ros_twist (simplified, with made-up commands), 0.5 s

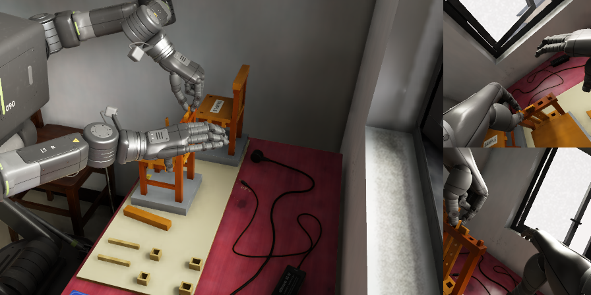R 594 -79 246, 49 48 -73, 72 24 65, 96, tips 15 -29 113, 21 122 113, 4 123 114, -13 123 111, -28 118 91. L 530 60 279, 7 2 -100, -100 -6 -7, 0, tips 15 -41 124, 16 -55 125, 6 -45 63, -10 -43 56, -22 -41 51. Base. Camera 830 -885 841, -18 80 -57, 97 25 5

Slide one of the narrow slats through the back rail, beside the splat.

right_twist: {linear: {x: 0.000, y: 0.000, z: 0.000}, angular: {x: 0.00, y: 0.00, z: 0.00}}
right_gripper: {position: 0.096}
right_thumb: {thumb_x: 0.000, thumb_y: 0.000, thumb_z: 0.000}
right_index: {index_x: 0.000, index_y: 0.000, index_z: 0.000}
right_middle: {middle_x: 0.000, middle_y: 0.000, middle_z: 0.000}
right_ring: {ring_x: 0.000, ring_y: 0.000, ring_z: 0.000}
right_little: {little_x: 0.000, little_y: 0.000, little_z: 0.000}
left_twist: {linear: {x: 0.001, y: 0.000, z: -0.005}, angular: {x: 0.00, y: 0.01, z: 0.00}}
left_gripper: {position: 0.001}
left_thumb: {thumb_x: 0.000, thumb_y: 0.000, thumb_z: 0.000}
left_index: {index_x: 0.000, index_y: 0.000, index_z: 0.000}
left_middle: {middle_x: 0.000, middle_y: 0.000, middle_z: 0.000}
left_ring: {ring_x: 0.000, ring_y: 0.000, ring_z: 0.000}
left_little: {little_x: 0.000, little_y: 0.000, little_z: 0.000}
cmd_vel: {linear: {x: 0.000, y: 0.000}, angular: {z: 0.000}}
